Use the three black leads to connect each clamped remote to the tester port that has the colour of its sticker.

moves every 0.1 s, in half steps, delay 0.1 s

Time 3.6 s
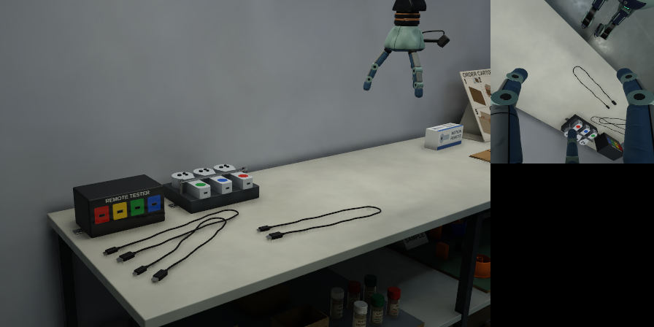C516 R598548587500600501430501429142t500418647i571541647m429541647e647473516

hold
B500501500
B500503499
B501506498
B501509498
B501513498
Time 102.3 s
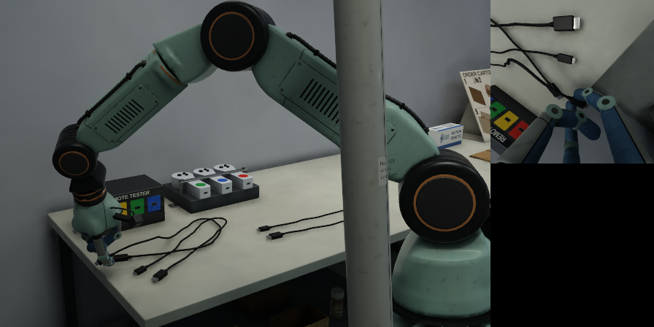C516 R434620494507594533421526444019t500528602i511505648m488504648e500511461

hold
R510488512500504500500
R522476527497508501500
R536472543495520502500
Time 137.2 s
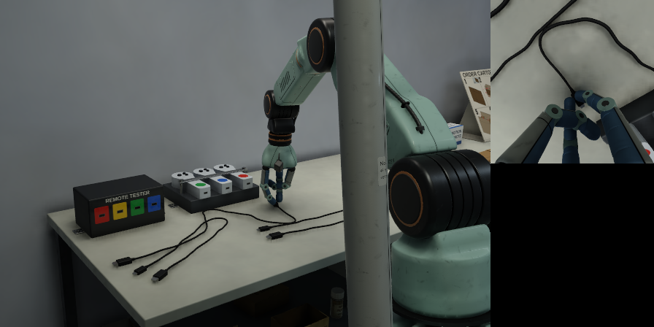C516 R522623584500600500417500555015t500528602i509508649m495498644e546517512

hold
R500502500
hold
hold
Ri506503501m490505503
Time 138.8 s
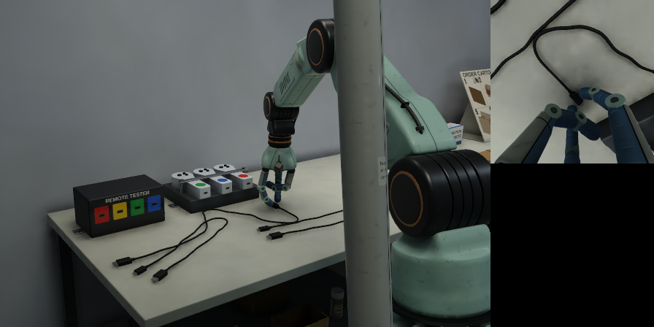C516 R522624584500600500417500556031t500528602i518510647m481511647e546518513

R499500497500524500500
R499500497500530500500
R500502496500530500500
R500502496500530500500
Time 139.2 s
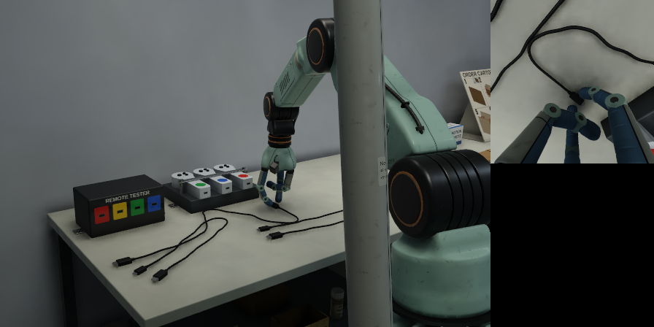C516 R522624584500600500426500567031t500528602i518510647m481511647e546517512

R498500495500528500500
R499500497500518500500
hold
hold
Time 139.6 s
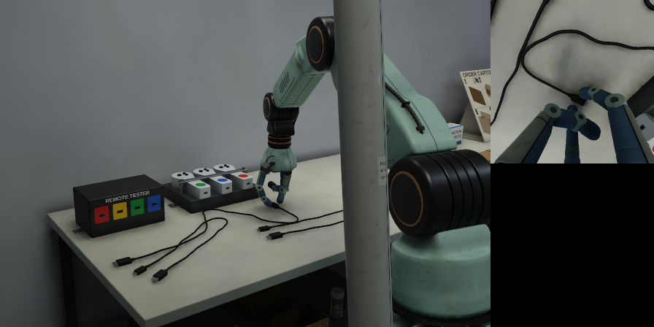C516 R522624583500600500440500580031t500528602i518510647m481511647e546517512

hold
Ri495497500m505497500
hold
hold
hold
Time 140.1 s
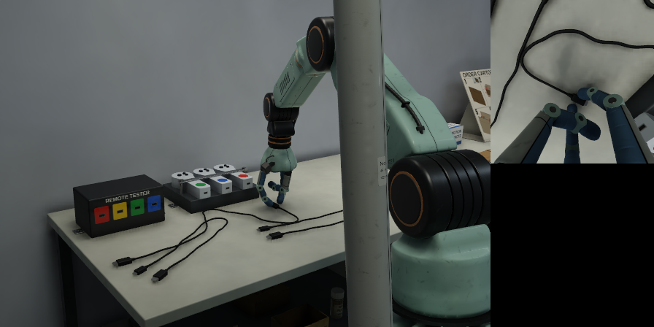C516 R522624583500600500441500580026t500528602i515509647m484509647e546517512

hold
hold
hold
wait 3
R498500499
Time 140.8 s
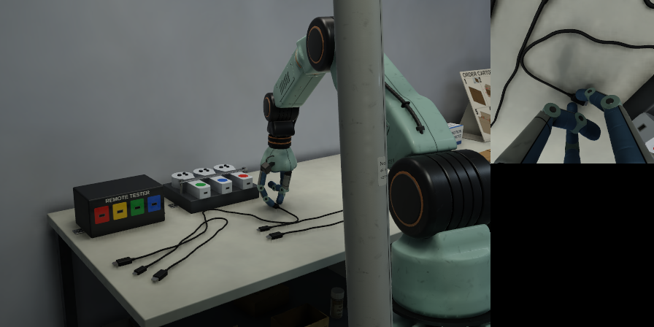C516 R522624583500600500441500580023t500528602i513507647m486508647e546517512

R499502497
R499504497
R500506500
R500506500
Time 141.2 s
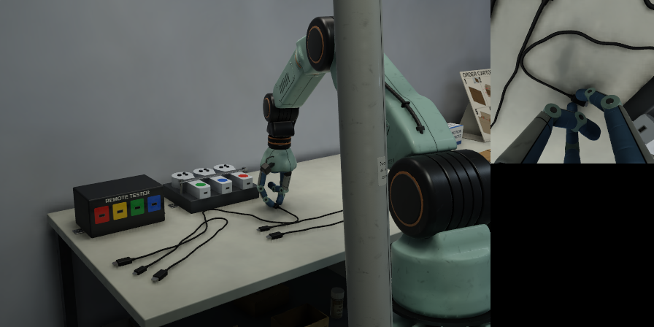C516 R522624583500600500441500580023t500528602i513507647m486508647e545517512

R500506500m501500500
R502504501
R502504501
R504504502
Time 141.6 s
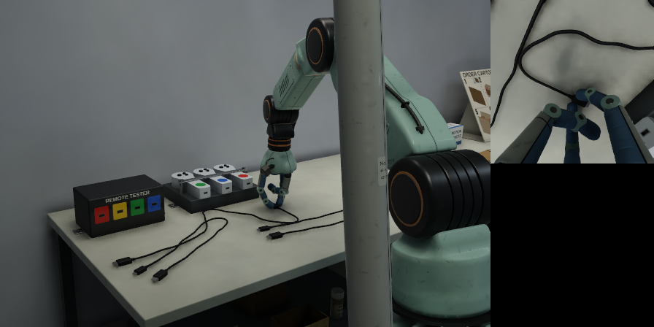C516 R522626583500600500441500580023t500528602i513507647m487508647e545517512

R503504504
R503502504i500501499
hold
R502500501i500502498m500500499
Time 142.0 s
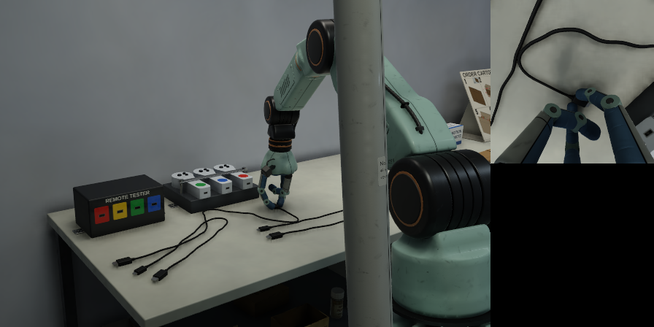C516 R522626583500600500441500580024t500528602i514507647m487508647e546518513

Ri499502499
Rm501500499
Ri498500501
Ri496497502m504498500
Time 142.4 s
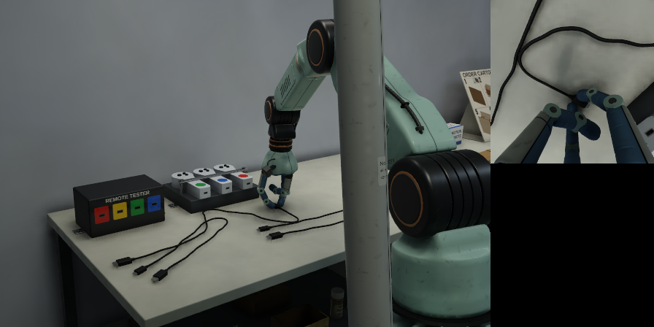C516 R523626583500600500441500580024t500528602i514509646m486508646e546518513

Ri494494501m505497500
Ri493493501m506496501
Ri492493499m507496500
Ri492496497m509498498
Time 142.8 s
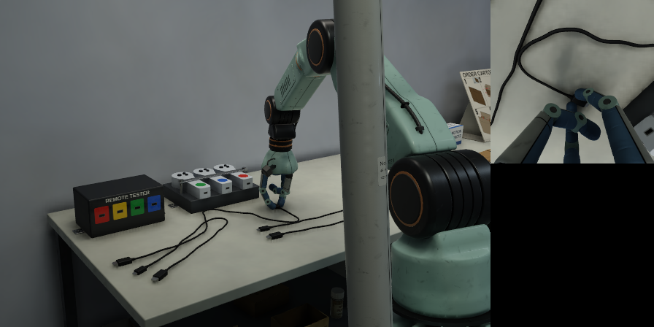C516 R523626583500600500441499580021t500528602i512505649m487506648e546518513

Ri495500495m510500495
Ri501507498m508504495
Ri505512498m506507495
hold
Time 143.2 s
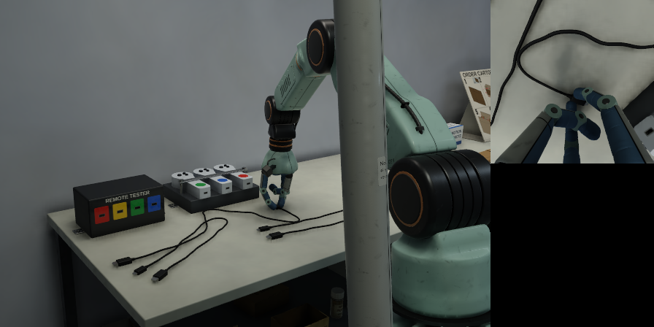C516 R523626583500600500441500580021t500528602i514505648m489506648e546518513

Ri494498498m498497500
Ri488490497m494492502
Ri487488497m492488503
Ri490492497m496490502
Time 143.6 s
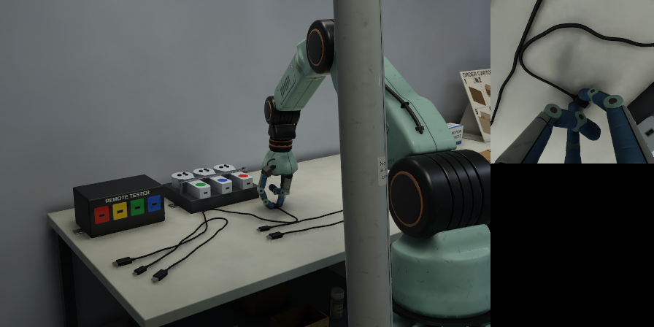C516 R523626583500600500441500580024t500528602i514509647m487507647e546518513

Rm502495500
Rm508502498
Rm514509495
Rm515514494
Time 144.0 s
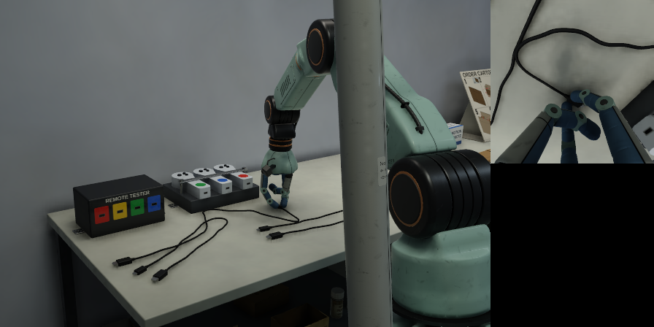C516 R523626583500600500440499580020t500528602i507501646m482500649e546518513

Rm514515494
Rm515512492
Rm512501493
Rm505488497
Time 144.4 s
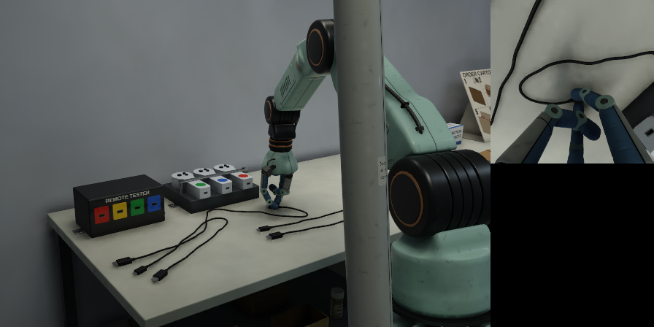C516 R523626583500600500441500580022t500528602i509500646m494519644e546518513

Rm497479502
hold
Rm488487504
Rm483486503
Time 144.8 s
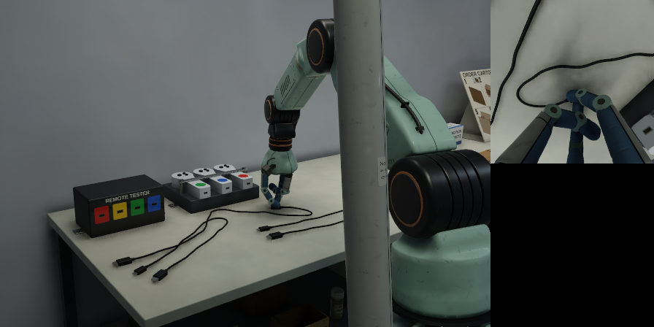C516 R522626584499600501441499580017t500528602i506495643m495512645e546518513

Rm480488503
Ri510505503m482498501
Ri514504500m491510498
Ri514500499m499522498
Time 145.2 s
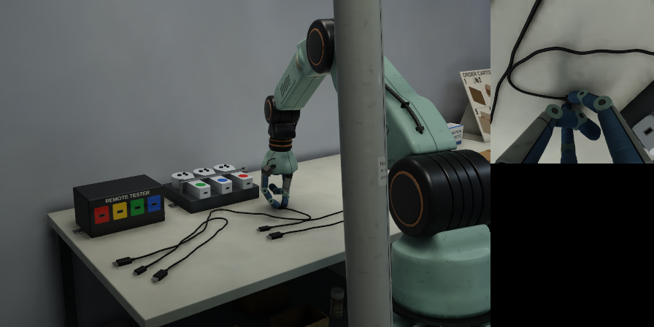C516 R523626583500600500440499580023t500528602i507499644m477500648e546518513

Ri512506501m506517497
Ri504508503m507503500
Ri500509503m505493501
Ri497506501
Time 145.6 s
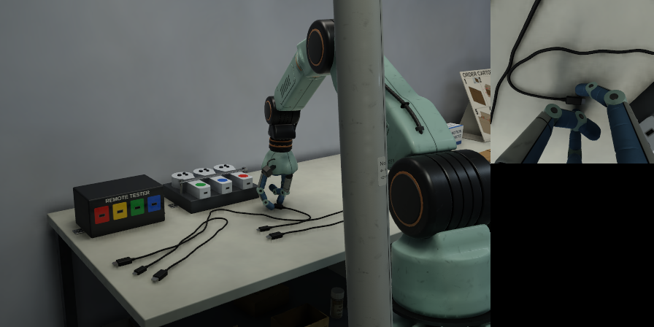C516 R523626583500600500441500580037t500528602i522504646m480520645e546518513

Ri497503500m501495500
Rm501497500
Ri499501500m500498500
hold
hold
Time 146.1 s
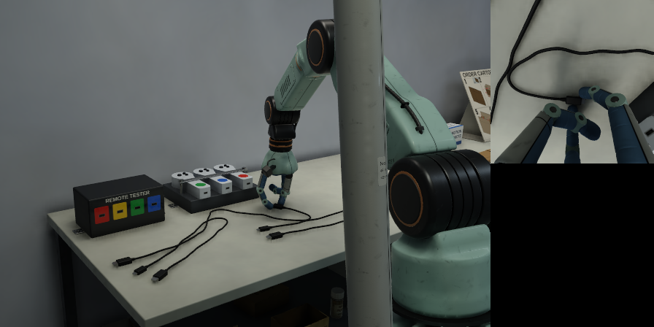C516 R523626583500600500441500580031t500528602i519510647m482511647e546518513

hold
R503496499500490500500
R503492499500480500500
R504492500500474500500
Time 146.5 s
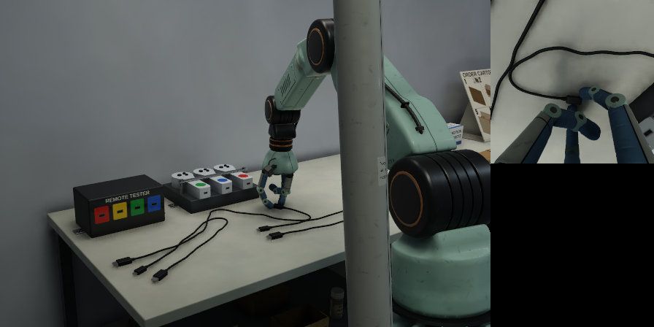C516 R523626583500600500436500577031t500528602i518510647m482510647e546518513

R505494498500468500500
R505494498500464500500
R506496496500464500500
R509498496501466498500
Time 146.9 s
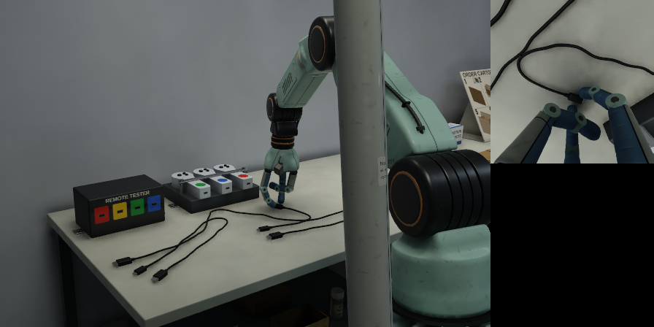C516 R524624583500600500419500559031t500528602i518510647m482510647e547516512

R509498496501474498500
R504498497500486500500
hold
hold
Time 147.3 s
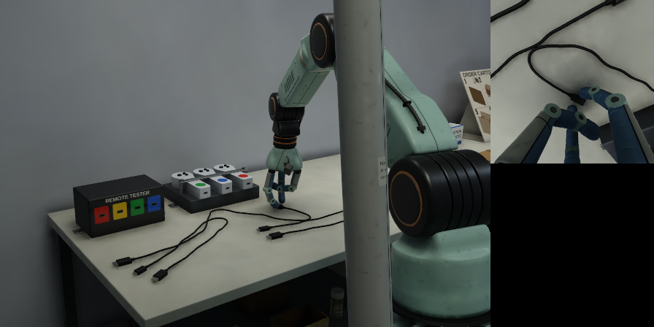C516 R525624582500600501411500546031t500528602i518510647m482510647e547515511

Ri495497500m505497500
hold
hold
hold
hold
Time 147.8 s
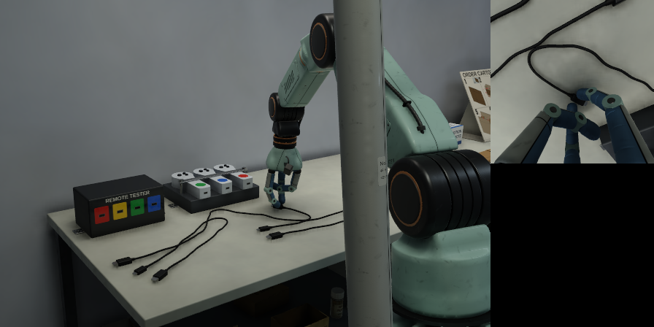C516 R525624582500600500411500546024t500528602i514508647m486508647e547515511

hold
hold
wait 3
R502502501
R502504501
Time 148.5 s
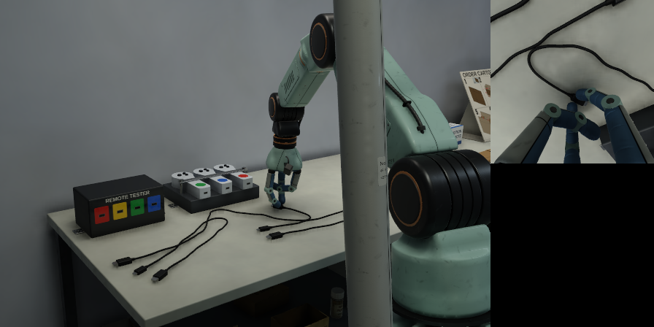C516 R525624582500600500411500546023t500528602i513507647m487508647e547515511

R502506501
R500506500
R500506500
R500504500
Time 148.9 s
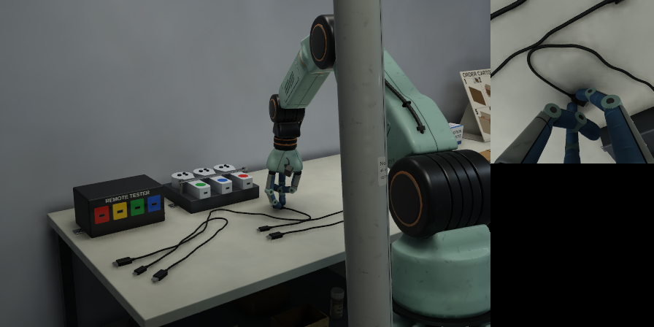C516 R526625582500600500411500546023t500528602i513507647m487508647e547516512

R499504502
R501504503
R501504503
hold
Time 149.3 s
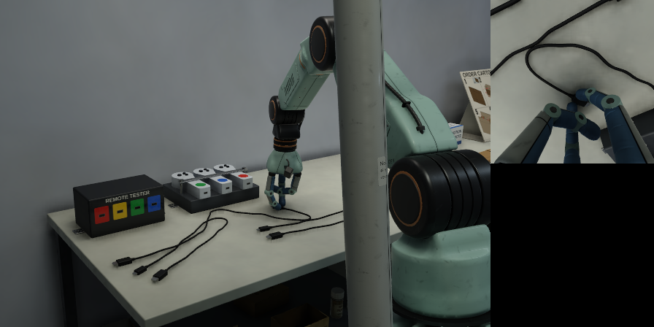C516 R526626583500600500411500546023t500528602i514507647m486507647e547516512

R501502503i499501500
hold
R502502501
Ri499501499
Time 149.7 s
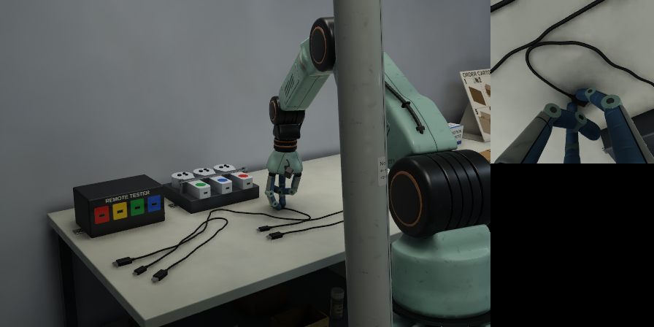C516 R526626583500600500411500546024t500528602i513508647m486507647e547517513

Rm501501500
hold
hold
R500502500i498500500
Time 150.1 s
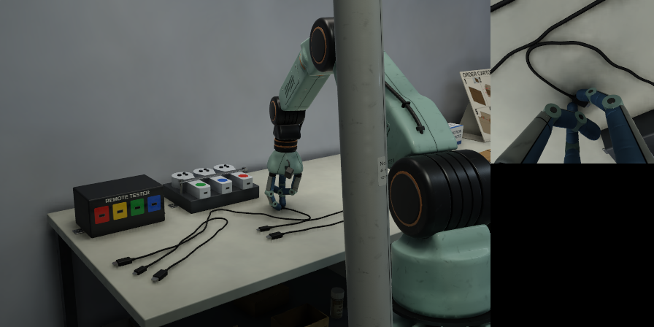C516 R526626583500600500411500546024t500528602i514508646m487508647e547517513

R500504500i498499500
Ri498498501m501500500
Rm501499500
Ri498498500m501499499
hold
Ri499498499m502500499
R502502501i500499499
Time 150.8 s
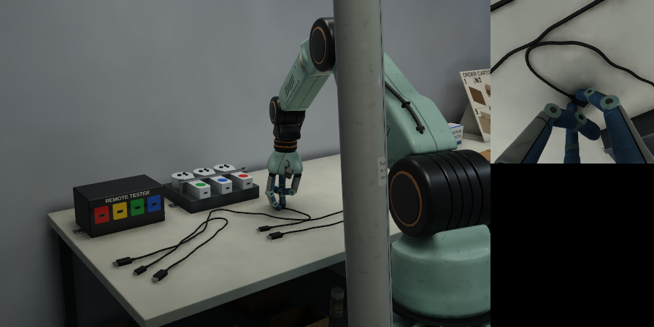C516 R526626583500600500411500546023t500528602i513507647m486507647e547517513

R502498501i501499498m503500499
R500496500i501500498m503501499
R500494500i500501499
Ri499502500m502501500
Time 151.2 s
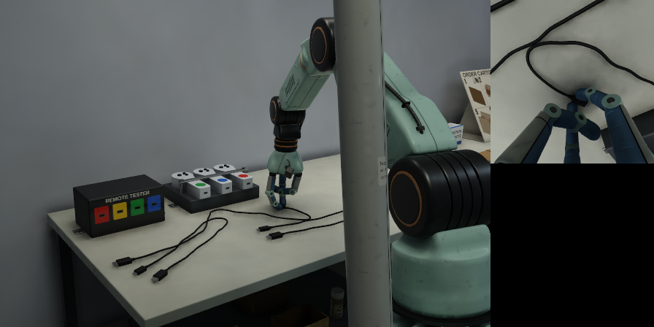C516 R526626583500600500411500546023t500528602i514507646m487508646e547517513

R500498500i497503501
Ri496502501m500500501
Ri495501501m499499501
hold
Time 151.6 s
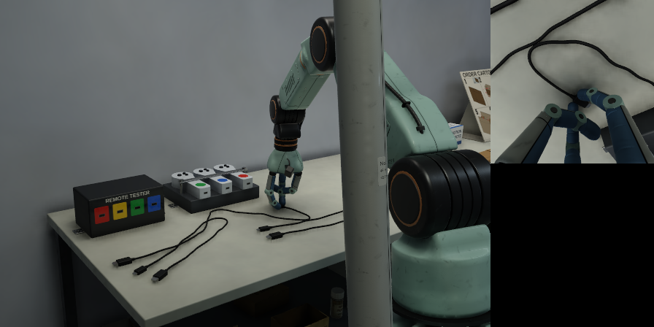C516 R526626583500600500411500546025t500528602i514510647m487509647e547517512

Ri498496499m503498499
Ri499493498m505497498
Ri499491496m507496497
Ri497492495m508496496
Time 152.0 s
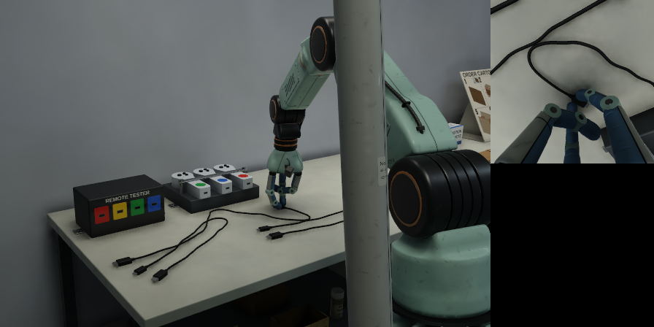C516 R526626583500600500411500546022t500528602i513507647m487507647e547516512

Ri496496496
Ri496502499m504500498
hold
hold
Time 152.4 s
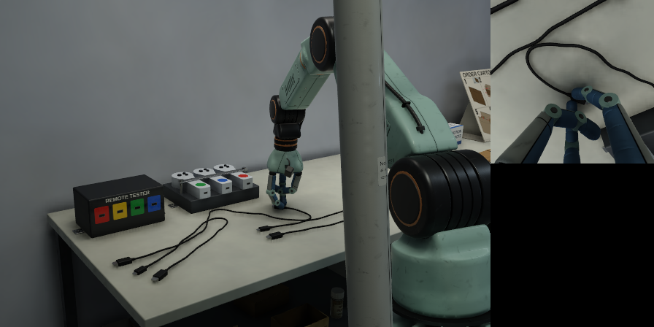C516 R526626583500600500411500546018t500528602i513501644m491505645e547516512

hold
hold
Ri509505500m491505500
Ri511506498m489506498
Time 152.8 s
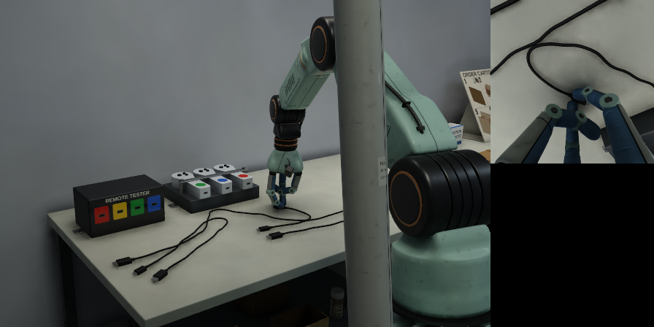C516 R526626583500600500411500546019t500528602i513502645m490506646e547516512

Ri511506498m489506498
Ri505505501m494503501
Ri499503503m499501503
Ri496502503m501499503
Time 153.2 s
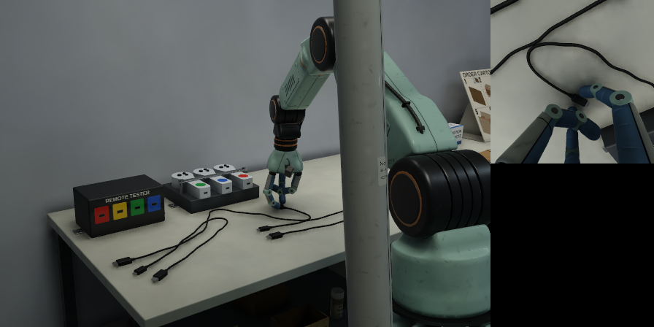C516 R526626583500600500411500546034t500528602i523508643m480512644e547517512

Rm502499501
Rm502499500
hold
hold
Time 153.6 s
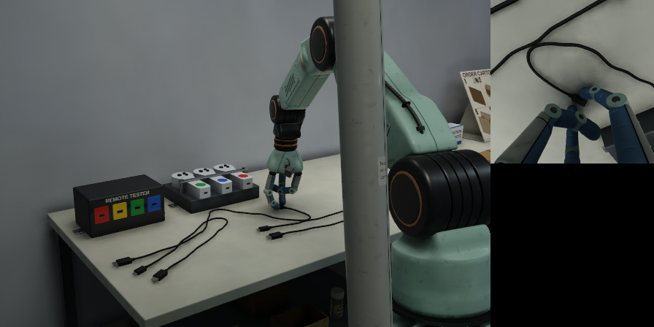C516 R526626583500600500411500546032t500528602i519510646m481511647e547517512

R500496500
R501492498500498500500
R499492493500494500500
R499492488500490500500
hold
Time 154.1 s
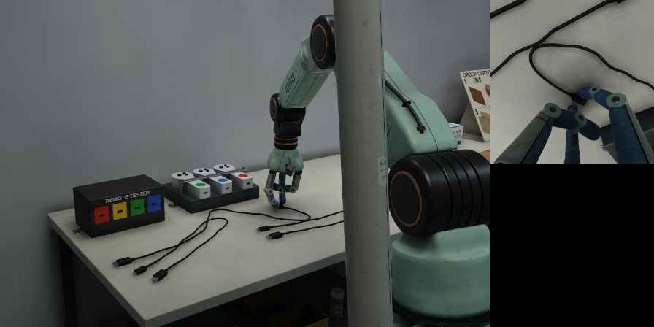C516 R526624583500600500410500544031t500528602i519510646m482511646e547515512

hold
hold
hold
Ri495497500m505497500
hold
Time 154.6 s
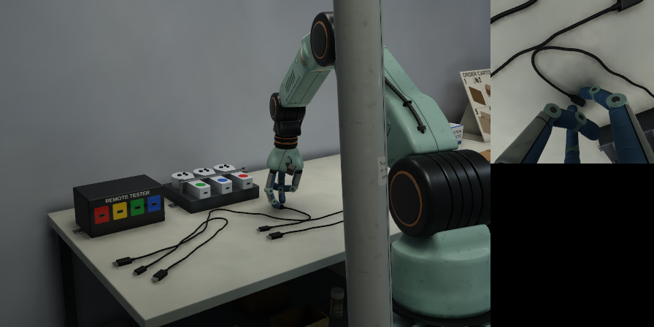C516 R526624582500600500409500541031t500528602i519510646m482511646e547514511

hold
hold
hold
hold
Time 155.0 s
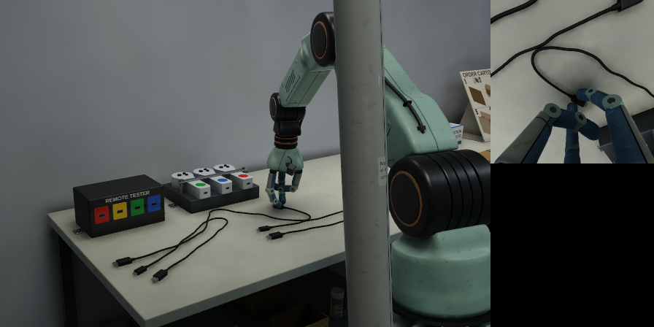C516 R526624582500600500409500541024t500528602i514508646m486508647e547514511

hold
hold
hold
hold
hold
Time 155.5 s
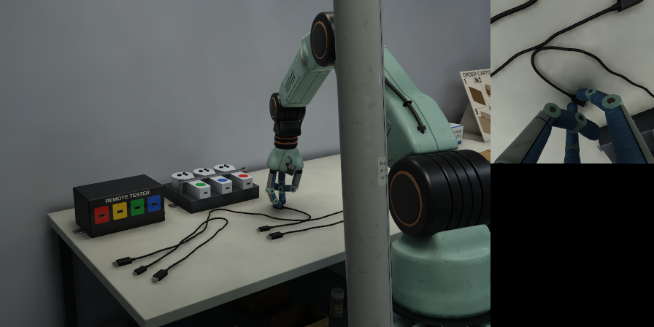C516 R526624582500600500409500541024t500528602i514508646m486508646e547514511

Ri498499500m502499500
hold
hold
hold
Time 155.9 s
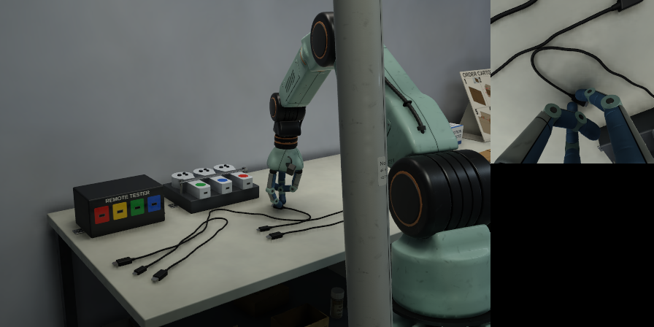C516 R526624582500600500409500541022t500528602i512507646m488507647e547514511

hold
hold
hold
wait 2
R499502502498504499500
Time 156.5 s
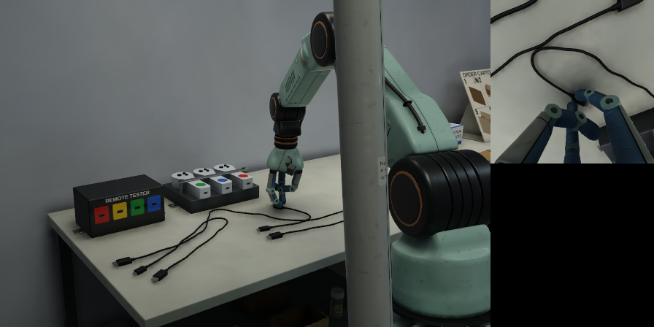C516 R526624582500600500409500541021t500528602i512507646m488507647e547514511

R497504505498510499500
R497506505
R499506502
R500506500
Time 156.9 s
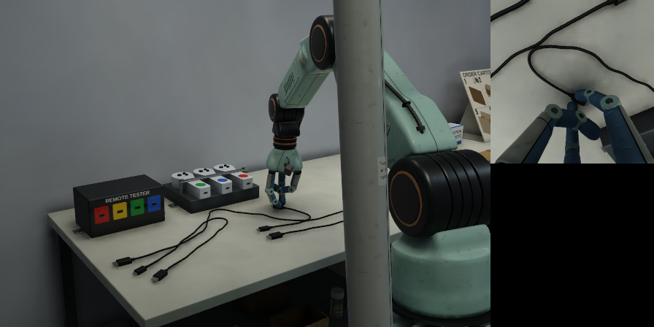C516 R526625582500600499411501545021t500528602i512507646m488507646e547516512

R500504500
R499504502
R501504503i499500501
R501504503i499501501
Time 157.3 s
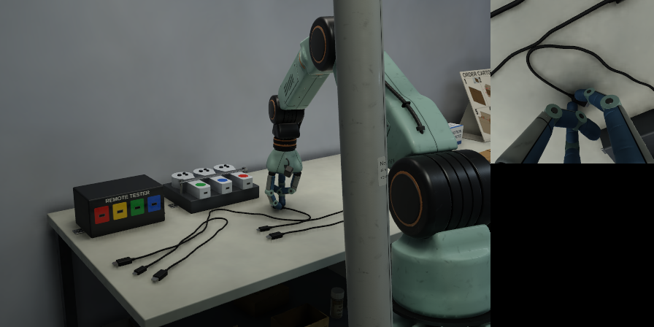C516 R526626583500600500411500545021t500528602i512506646m488507646e547516512

R501506503
Ri498503501
R503508504i498504501
Ri498505501
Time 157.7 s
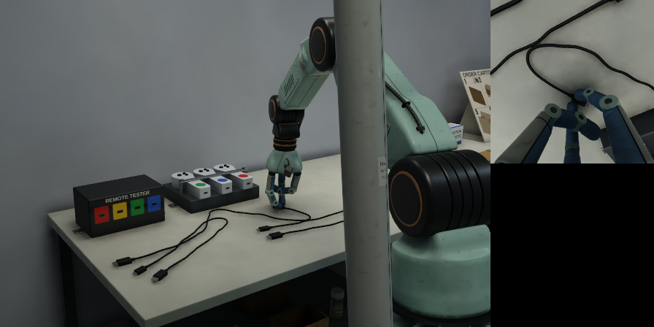C516 R526626583500600500411500545021t500528602i512506647m488507647e547517513

Ri498506501
Ri498506501
R502506501500500500500i500506501
R500506500i500506501m502499499
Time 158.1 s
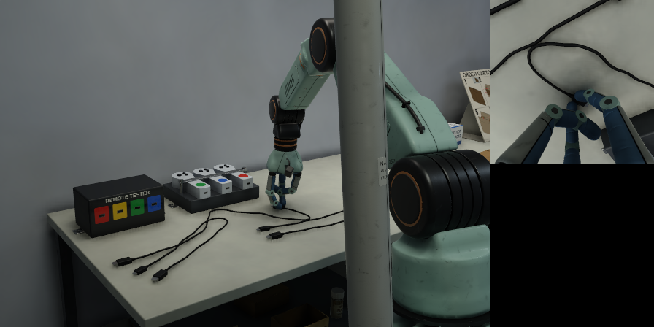C516 R526626583500600500411500545021t500528602i511507647m487507647e547517513

Ri501505501m503499499
Ri501501500m504499499
R499504497i499497499
hold
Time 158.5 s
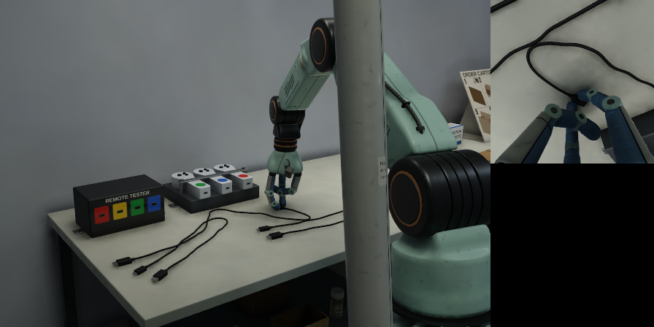C516 R526626583500600500411500545023t500528602i514511648m488506646e547517513

R500502496
R499502497
hold
hold
hold
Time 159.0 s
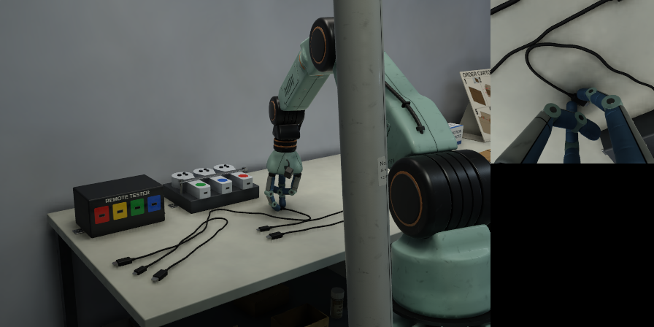C516 R526626583500600500411500545023t500528602i514509648m489505646e547517513

R500500500
R500496500
R500494500
R500492500
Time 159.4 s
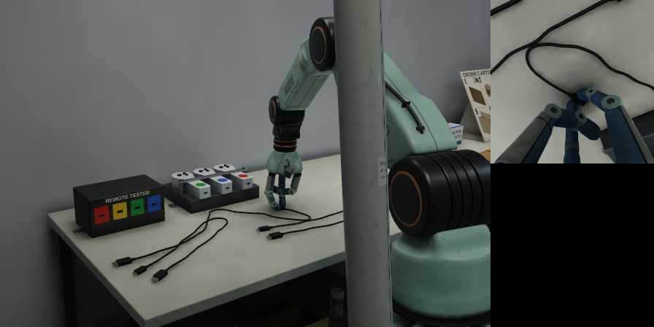C516 R526626583500600500411500545023t500528602i514509648m489506646e547517512

R500490500i495496498m499502500
R500492500i493494497m499503501
Ri493494497
R500498500i499499500m499500500
